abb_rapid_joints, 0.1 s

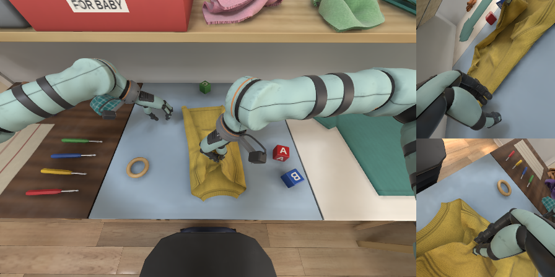R joints 102 53 -73 126 112 -78 31, 396 -27 88, -1 -27 -96, 5 96 -27, 0, tips 13 31 106, 20 41 105, 5 41 107. L joints 77 70 -55 103 120 -66 -19, 558 166 72, 11 0 -99, -18 98 -2, 24, tips 13 -21 105, 17 -58 106, 4 -58 106. Torso joints 122. Base. Head 0 40. Camera 231 1 448, 54 0 -84, 0 -100 0
T_ROB_R: MoveAbsJ [102.0,52.9,-73.4,125.6,111.9,-77.8,30.7], vmax, fine, tool0;
T_ROB_R: g_MoveTo 0.0;
T_ROB_R: Set_thumb [12.9,30.8,105.5];
T_ROB_R: Set_index [20.0,40.8,105.2];
T_ROB_R: Set_middle [5.3,40.9,106.6];
T_ROB_L: MoveAbsJ [77.0,70.3,-55.1,103.2,120.4,-65.9,-18.9], vmax, fine, tool0;
T_ROB_L: g_MoveTo 24.1;
T_ROB_L: Set_thumb [12.8,-21.2,104.6];
T_ROB_L: Set_index [17.4,-57.9,105.5];
T_ROB_L: Set_middle [3.6,-57.8,105.5];
Set_torso [121.5];
Set_base [0.0,0.0,0.0];
Set_head [0.0,40.1];

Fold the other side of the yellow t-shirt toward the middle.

T_ROB_R: MoveAbsJ [102.5,49.6,-75.1,124.2,109.3,-78.1,33.7], vmax, fine, tool0;
T_ROB_R: Set_thumb [14.9,52.5,96.9];
T_ROB_R: Set_index [16.1,29.1,99.8];
T_ROB_R: Set_middle [4.3,31.8,101.7];
T_ROB_L: Set_thumb [12.8,-21.3,104.6];
T_ROB_L: Set_index [17.4,-57.8,105.5];
T_ROB_L: Set_middle [3.6,-58.4,105.5];
Set_head [0.1,40.0];
